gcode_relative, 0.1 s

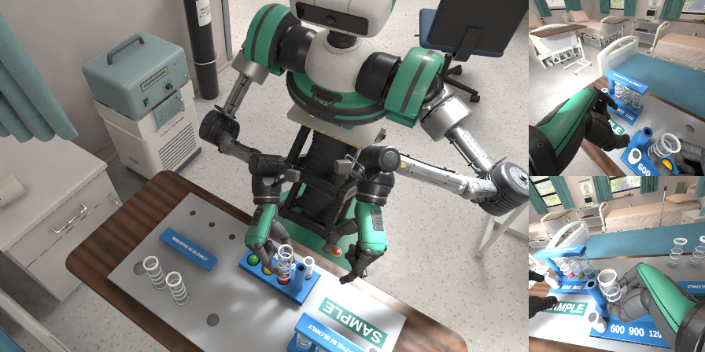R 560 136 964, 14 71 -69, 98 -19 0, 14, tips 15 27 124, 15 65 125, 7 45 63, -10 43 56, -22 42 51. L 533 239 1035, 48 -34 -81, -59 -81 0, 36, tips 15 -11 124, 15 -82 126, 7 -43 74, -10 -40 66, -22 -39 60. Base. Camera 905 310 1742, -53 -34 -78, -54 84 0

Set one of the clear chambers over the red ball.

T1 G91 G1 X1.0 Y0.5 Z-1.1 A0.0 B0.0 C0.0 S0.6
T2 G91 G1 X0.0 Y0.0 Z0.0 A0.0 B0.0 C0.0 S36.4
